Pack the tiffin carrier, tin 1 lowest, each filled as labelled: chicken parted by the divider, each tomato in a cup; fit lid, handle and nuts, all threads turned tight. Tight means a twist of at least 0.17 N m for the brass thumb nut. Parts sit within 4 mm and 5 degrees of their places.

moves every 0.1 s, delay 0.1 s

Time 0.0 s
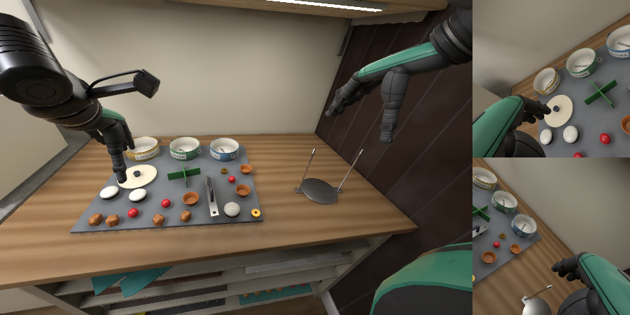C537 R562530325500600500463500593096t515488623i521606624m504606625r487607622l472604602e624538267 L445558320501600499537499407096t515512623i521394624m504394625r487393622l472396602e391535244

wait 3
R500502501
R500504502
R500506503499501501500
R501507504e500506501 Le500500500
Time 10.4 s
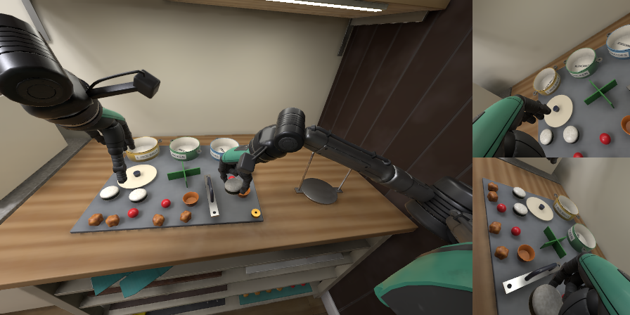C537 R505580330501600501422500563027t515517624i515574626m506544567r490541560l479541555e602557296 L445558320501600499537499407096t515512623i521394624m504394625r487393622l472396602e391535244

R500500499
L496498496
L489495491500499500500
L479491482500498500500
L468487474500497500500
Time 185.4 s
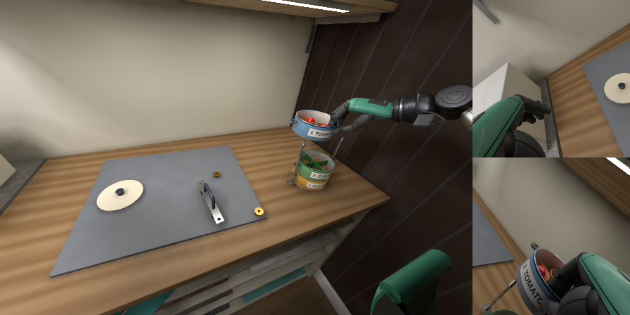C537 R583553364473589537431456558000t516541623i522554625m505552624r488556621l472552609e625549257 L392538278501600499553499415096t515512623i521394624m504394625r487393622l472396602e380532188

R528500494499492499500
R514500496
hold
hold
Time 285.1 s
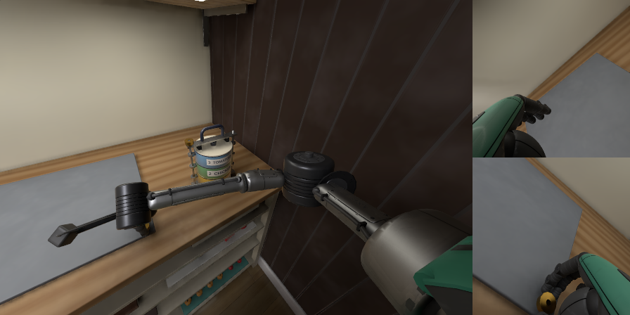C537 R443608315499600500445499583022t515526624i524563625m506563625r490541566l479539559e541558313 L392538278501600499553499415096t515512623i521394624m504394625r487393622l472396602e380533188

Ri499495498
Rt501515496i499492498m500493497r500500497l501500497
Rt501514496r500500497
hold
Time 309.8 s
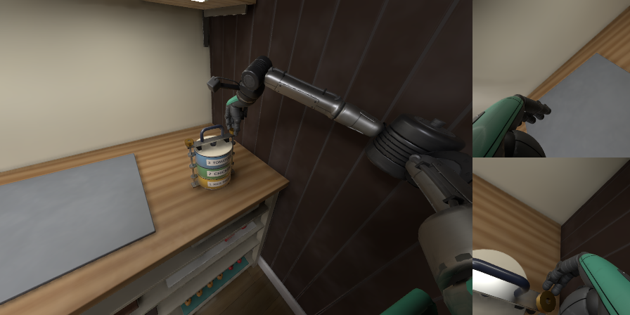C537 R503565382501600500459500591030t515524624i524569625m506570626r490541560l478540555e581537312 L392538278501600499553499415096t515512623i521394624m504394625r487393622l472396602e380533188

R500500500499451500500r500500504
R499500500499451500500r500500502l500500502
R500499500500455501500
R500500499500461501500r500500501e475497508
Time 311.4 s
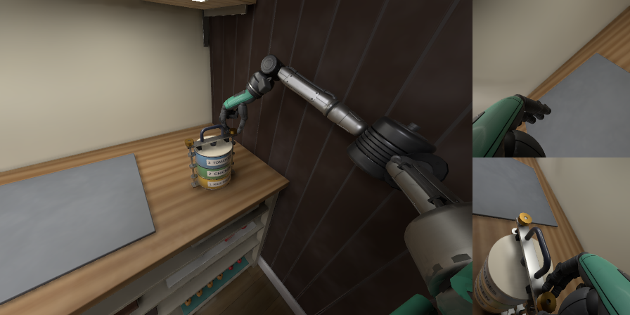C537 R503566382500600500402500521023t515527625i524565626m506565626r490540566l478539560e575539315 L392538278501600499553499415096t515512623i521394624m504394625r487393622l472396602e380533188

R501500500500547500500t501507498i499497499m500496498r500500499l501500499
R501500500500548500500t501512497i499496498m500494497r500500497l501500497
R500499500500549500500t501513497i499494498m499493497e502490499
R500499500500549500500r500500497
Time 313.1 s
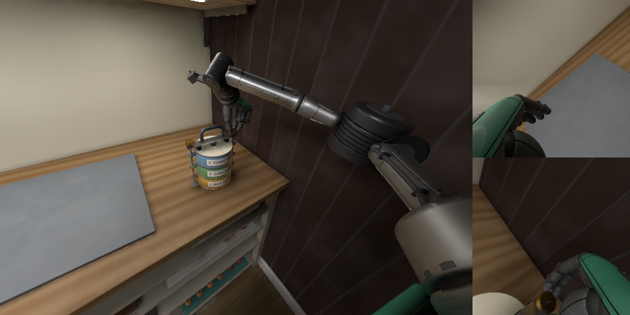C537 R503566381500600500553500585020t515528624i524564625m506564625r490541557l478542552e563533317 L392538278501600499553499415096t515512623i521394624m504394625r487393622l472396602e380533188

R501499500500490501500t500499500m500501500
R500499500500483500500t500499500i500502500m500502500
R500500500500470500500t500498500i500502500m500503500e527500495
R500500500499459500500t499498500i500503500m500503500
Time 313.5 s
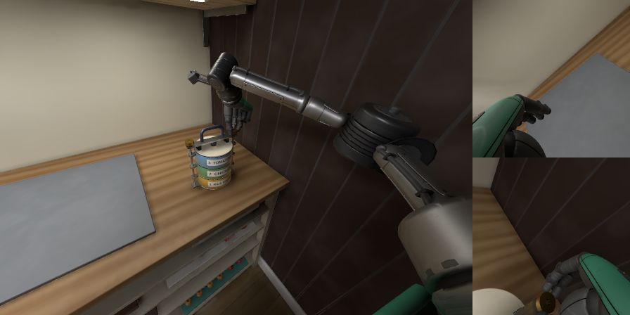C537 R503566382500600500537500593024t516526624i524565625m506565625r491541557l478542552e568533316 L392538278501600499553499415096t515512623i521394624m504394625r487393622l472396602e380533188

R501500499499452500500
R501499499500451500500
R500500499500450501500i500501500m500502500r499499502l500499502
R499499500500450501500l500498504e518505493
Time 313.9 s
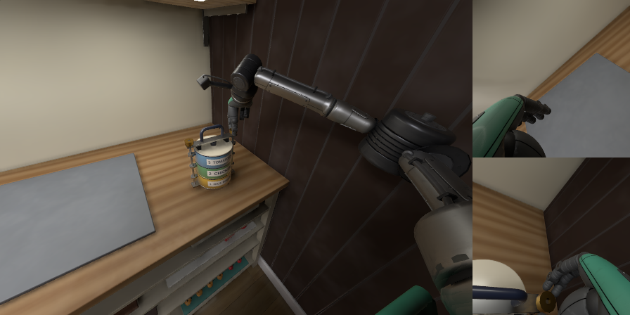C537 R504565382501600499483501599029t515524624i524568625m506568625r491541557l478542552e578535313 L392538278501600499553499415096t515512623i521394624m504394625r487393622l472396602e380533188

R499500500500451501500i500501500r500499506l500499504
R499499500500451501500r500500504l500500503
R500500500500451501500r500500503l500500503
R500499500500452501500r500500502
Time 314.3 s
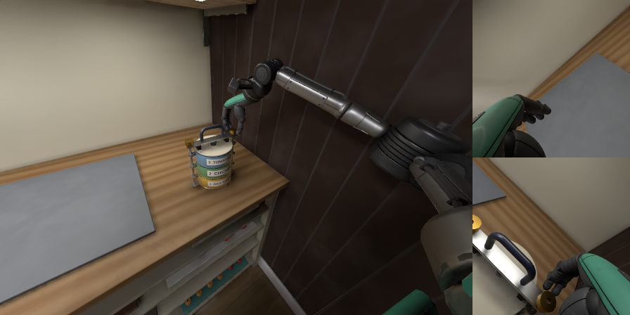C537 R504565382501600500425501567030t515524624i524569625m506569625r490540562l478540556e582537312 L392538278501600499553499415096t515512623i521394624m504394625r487393622l472396602e380533188

R500500499500458501500r500500502
R499499499500466500500r500500502l501500501
R499500499500480500500r500500502l501500501
Rr500500502
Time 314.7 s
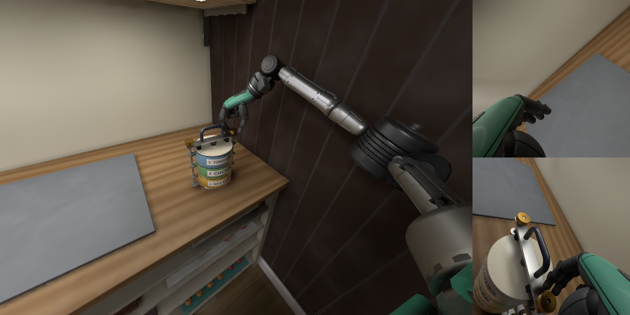C537 R503566381500600500401500515030t515524624i524569625m506569625r490540564l478540558e573539315 L392538278501600499553499415096t515512623i521394624m504394625r487393622l472396602e380533188

R501499500500498500500
R501499500l500499501
hold
hold
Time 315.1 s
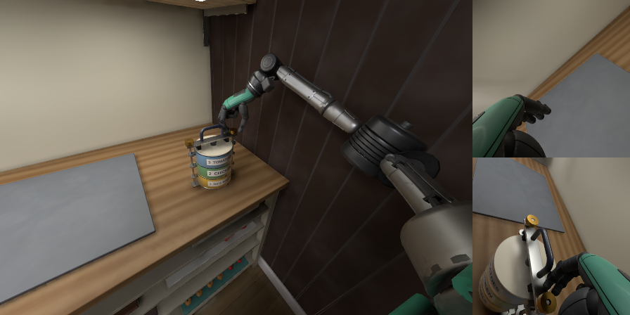C537 R503566381499600500400499507030t515524624i524569625m506569625r490540566l479539559e571539316 L392538278501600499553499415096t515512623i521394624m504394625r487393622l472396602e380533188

R500500500500503500500t500505500i500496500m500495500
R500500500500505500500
R501500500500511500500t500505500m500495500
R500500500500518500500t500499500i500496501m500495500e517498495
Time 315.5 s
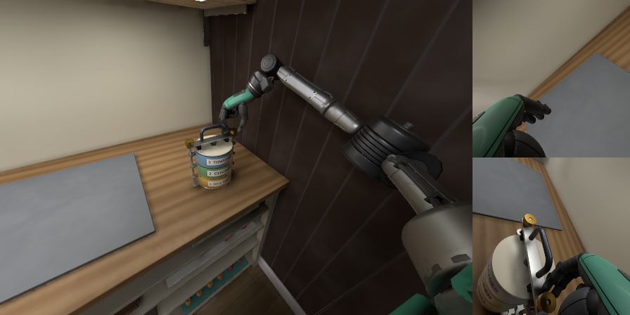C537 R503566381500600500401500514024t515527625i524565625m506565626r490540566l478539559e573539315 L392538278501600499553499415096t515512623i521394624m504394625r487393622l472396602e380533188

R500500500500531500500t500499500m500497500
R500500500500541500500i500495500m500500499
R501500500501547500500t501503499i499498499m500498499
R501500500501548500500t501507499i499496499m500496499r500500499
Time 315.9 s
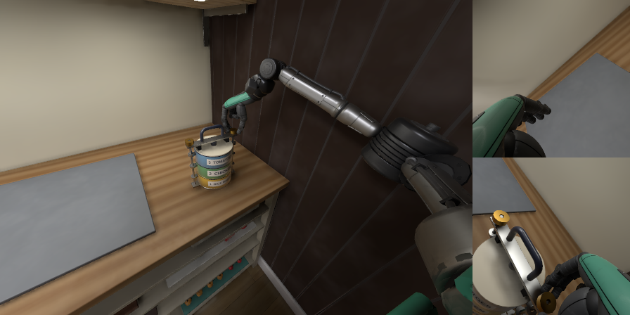C537 R503565382500600500420500561023t514526625i524562626m506564625r490540566l478539559e582538312 L392538278501600499553499415096t515512623i521394624m504394625r487393622l472396602e380533188

R501500500500548500500t501511497i499495498m500493498r500500497l501500498
R501499500500548500500t501513497i499493498m500493498e494490502
R500500500500549500500i499492498m500493497r500500497l501501497
R501499500500549500500t501511497r500500497
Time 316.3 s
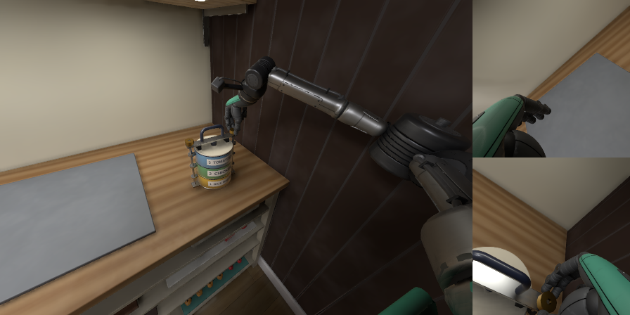C537 R503565382500600500466500594020t515528624i524562626m506564626r490540563l479539558e582536312 L392538278501600499553499415096t515512623i521394624m504394625r487393622l472396602e380533188

R501499500500549500500r500500497l501500497
R501499500500547500500r500500497l500500498e465492509
R501499500500542500500t500510498i498494498r500500497l500500498
R501499499500533500500t500511498l500500498
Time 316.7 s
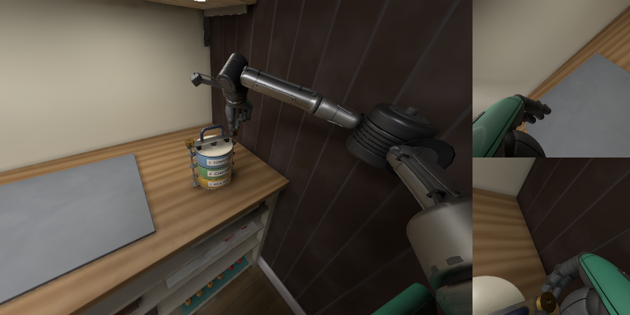C537 R503566382500600499531501595020t515527624i525562626m507563625r490540560l479540555e571533315 L392538278501600499553499415096t515512623i521394624m504394625r487393622l472396602e380533188

R501499499500520500500t500508498i499496498m499495498r500501498l500501498
Rl500501498
Rt500509498
Rt500511498i499495499r499501499l500501499
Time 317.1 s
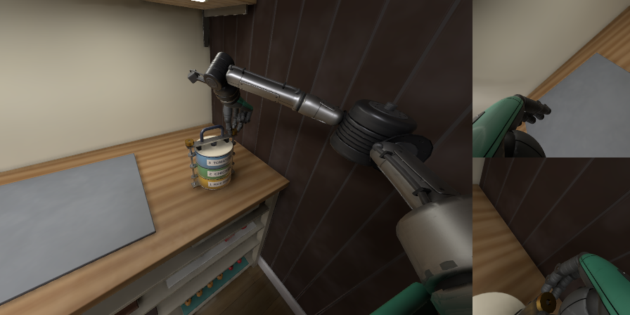C537 R503566381499600499553501585021t515527624i524562625m506563625r491541558l479541552e563532317 L392538278501600499553499415096t515512623i521394624m504394625r487393622l472396602e380533188

Rt500512497i499494499m500494498l500501499
R501499499500498500500t500506499i499497499m500497499
R501499500500497500500t500499500i500500499m500499500r501499501l500499500
R501499500500493500500i500501500m500501500
R501499499500487500500t500498500i500502500m500502500
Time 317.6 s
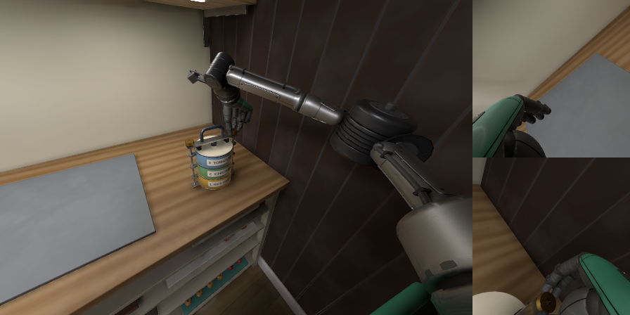C537 R503566381500600499552501586021t515526625i524562625m506563626r490541557l478541551e563532317 L392538278501600499553499415096t515512623i521394624m504394625r487393622l472396602e380533188

R500500499500477500500t500498500i500502500m500503500
R500500500500464500500t499497500i500503500m500503500e531502494
R500500500500455500500i500503500m500503500
R500499500500451501500t499499500m500503500l500500501
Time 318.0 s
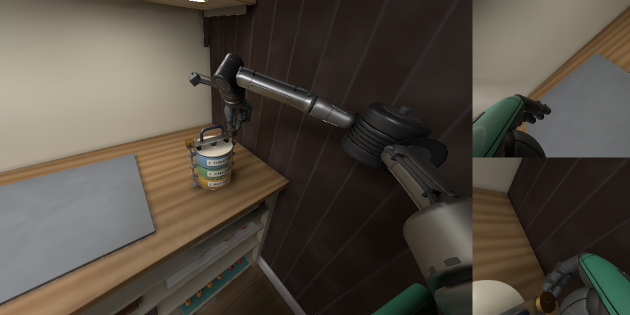C537 R503566382500600499524501597027t516524625i524565625m506566626r491540558l478540552e570533316 L392538278501600499553499415096t515512623i521394624m504394625r487393622l472396602e380533188

R500499499500451501500t500501500i500503500r499500503l500500503
R500499499500451501500i499502500r499499504l501499503
R499500499500451501500l501499505e513505495
R499500500500451501500r500500502
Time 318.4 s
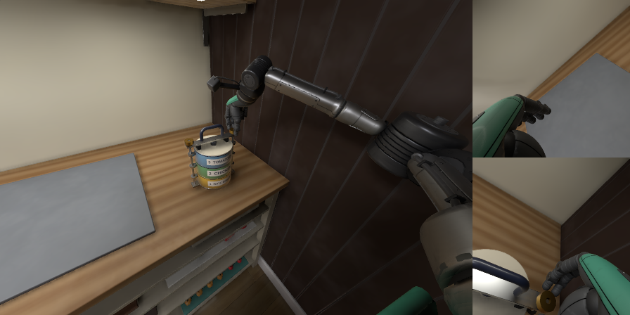C537 R503565382501600500452500588030t515523625i524569625m506569626r490540561l478540555e582536312 L393538278501600499553499415096t515512623i521394624m504394625r487393622l472396602e380533188

R500499500500451501500r500500502l500500504
R500499500500451500500r500500502l500500502
R499500500500454500500r500500502l500500502
R499500500500461500500r500500502
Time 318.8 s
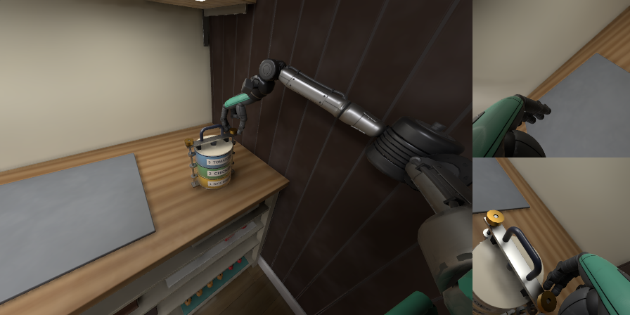C537 R504565382500600500411500546030t515524625i524569625m506569626r490539563l479539559e580538313 L392538278501600499553499415096t515512623i521394624m504394625r487393622l472396602e380533188

R499500500500473501500
R500499500500486501500r500501501
R501499499500496500500r500501501
R501500499
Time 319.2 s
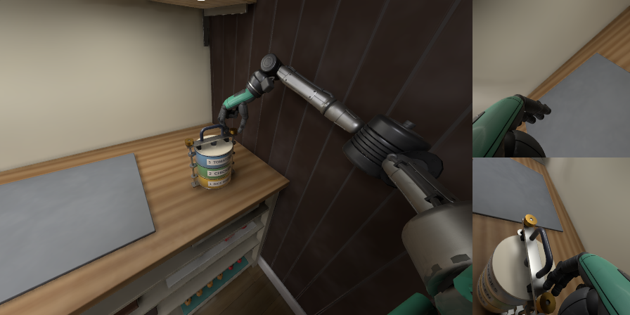C537 R503566381499600500400499508030t515524625i524569625m506569626r490540565l479539560e571538315 L393538278501600499553499415096t515512623i521394624m504394625r487393622l472396602e380533188

hold
Rt500504500i500497500m500496500
R500500500500502500500t500506500i500495500m500494500
R501500500500505500500t500506500i500495500
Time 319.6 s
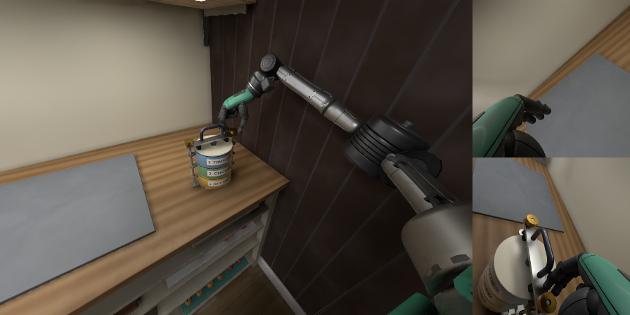C537 R503566381499600500400499508029t515524625i524568625m506568626r490540566l479539560e571538316 L393538278501600499553499415096t515512623i521394624m504394625r487393622l472396602e380533188

R501500500500511500500t500501500i500495500m500494500
R500500500500518500500t500502499i500499500m500498499e516497495
R500500500500530500500t500506498i500497499m500496498r500500499l500500499
R501499500500541500500t501512497i499497499m500496498r500500497l500500497
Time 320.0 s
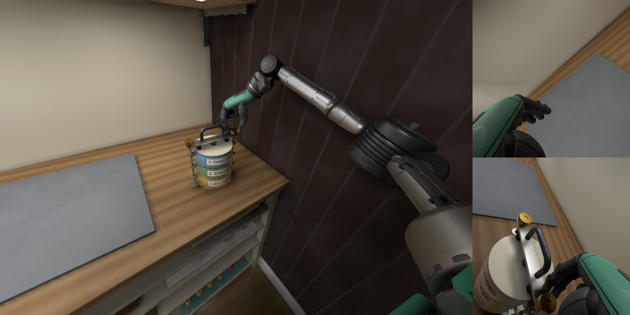C537 R503566382500600500403500526023t515526625i524564626m506564626r490540566l479539560e577538314 L392538278501600499553499415096t515512623i521394624m504394625r487393622l472396602e380533188

R501500500500547500500t501514496i499495498m500494497l501500497
R501499500500548500500t502513497i499494498r500500497
R500499500500548500500r500500497l501501498
R500499500501549500500t501511497l501501498
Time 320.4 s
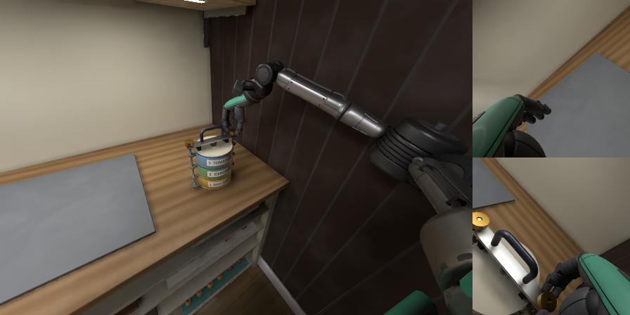C537 R503566382500600500431500573020t515529624i524565625m506564625r490540563l479539557e582537312 L392538278501600499553499415096t515512623i521394624m504394625r487393622l472396602e380533188

R500499500501549500500r500500497l500500498e486490505
R501499500500549500500r500500497l500500498
R501499501500549500500
R501499501500548500500r500501497l500501498
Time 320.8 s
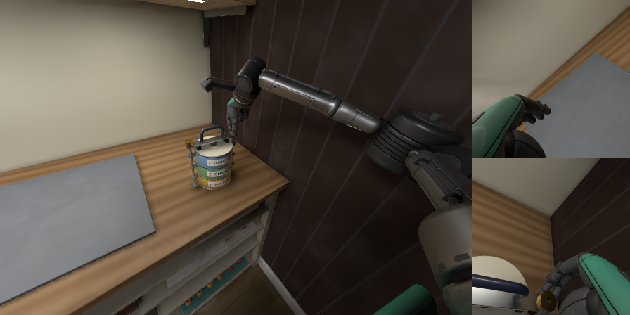C537 R503566382500600499499501600020t515529624i524564625m506564625r490540559l479540554e574533315 L392538278501600499553499415096t515512623i521394624m504394625r487393622l472396602e380533188

R501499500501542500500e467493507
R501499500500533500500
R501499500500519500500t501512497r499501499l500501499
R501499500500508500500
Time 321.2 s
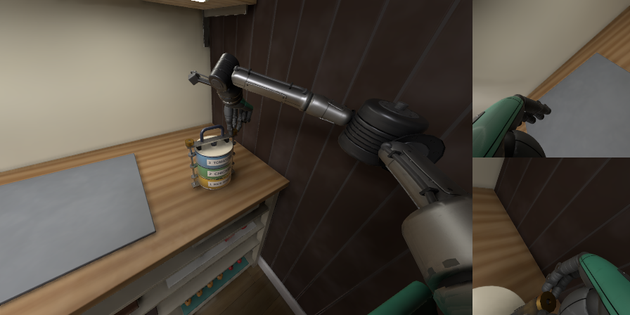C537 R503566381499600500547501588020t515528624i524564625m506563625r490541557l479541552e565531316 L392538278501600499553499415096t515512623i521394624m504394625r487393622l472396602e380533188

hold
Rr500501499l500500499
hold
Rt501508498i499496499m500497499
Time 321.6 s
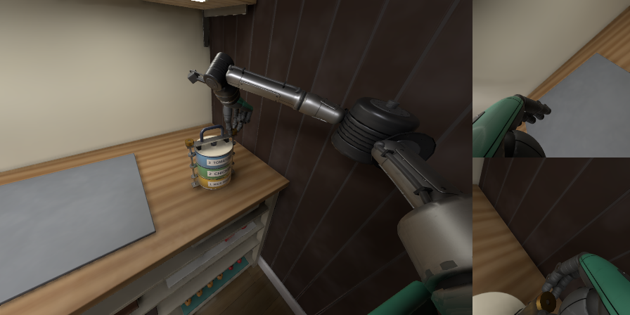C537 R503566381499600500553501585020t515528624i524564625m506563625r490542556l478542551e563531317 L392538278501600499553499415096t515512623i521394624m504394625r487393622l472396602e380533188

R501499500500497500500t500502500i500499500m500499500l500500501
R501499500500494500500t500499500i500501500m500501500r500499501l500500501
R500499500500488500500t500499500i500502500m500502500
R500500500500481500500t500499500i500502500m500502500
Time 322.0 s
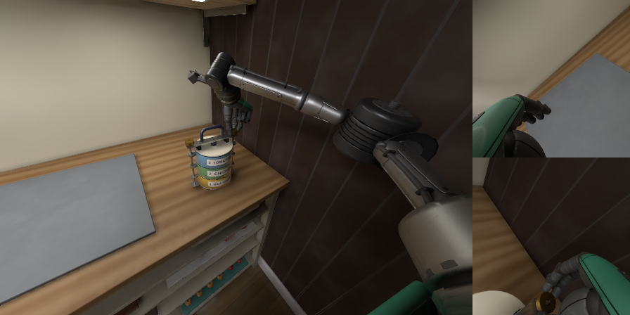C537 R503566382500600500549500587023t516526625i524565625m506564625r490542556l478542552e564531317 L392538278501600499553499415096t515512623i521394624m504394625r487393622l472396602e380533188

R500500499500468500500t499498500i500503500m500503500
R500500499499458500500t499497500i500503500m500503500e536504491
R501500499499452500500
R500499500500451500500t500499500m500502500r500499502l501500501
